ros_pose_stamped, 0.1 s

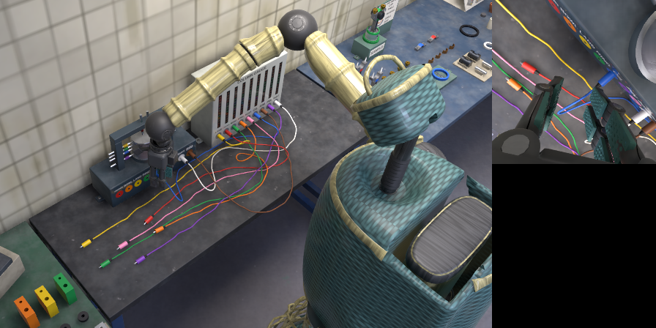R 686 181 928, 3 1 -100, 47 -88 0, 42. Base. Camera -266 881 2312, 44 -51 -74, -70 -71 7
pose: {position: {x: 0.6863, y: 0.1808, z: 0.9276}, orientation: {x: -0.971, y: -0.241, z: -0.013, w: 0.002}}
gripper: {position: 0.0425}
base: {forward: 0.0000, left: 0.0000, turn_left: 0.000}

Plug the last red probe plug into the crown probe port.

pose: {position: {x: 0.6765, y: 0.1980, z: 0.9244}, orientation: {x: -0.918, y: -0.397, z: -0.012, w: 0.008}}
